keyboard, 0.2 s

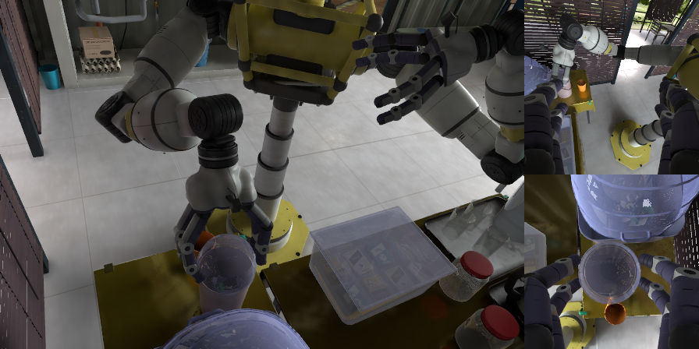R 18 717 485, 16 91 -38, -92 0 -38, 122, tips 30 -78 235, 29 70 235, -29 73 235, -29 -81 234. L 345 394 845, -87 49 0, -8 -15 99, 202, tips 29 117 235, 29 -117 234, -29 -117 234, -29 117 235. Camera 932, 10 67 74, 99 -15 0

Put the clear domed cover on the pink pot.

R> r3 z9 thumb 0 -6 0 index 0 8 0 middle 0 8 0 ring 0 -7 0
